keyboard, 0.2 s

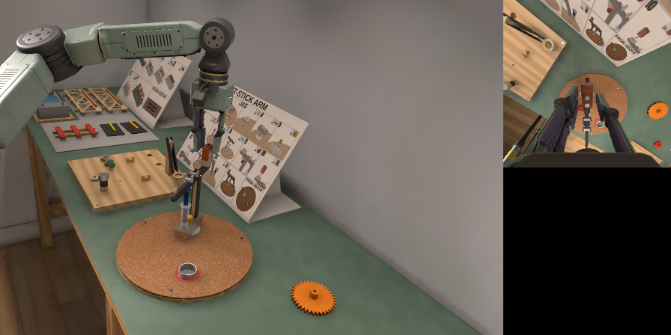R -55 365 851, 1 100 0, 96 -1 -29, 30. Base. Camera 560, 6 44 90, 99 -13 0

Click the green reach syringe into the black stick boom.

> a6 r21 w4 q3
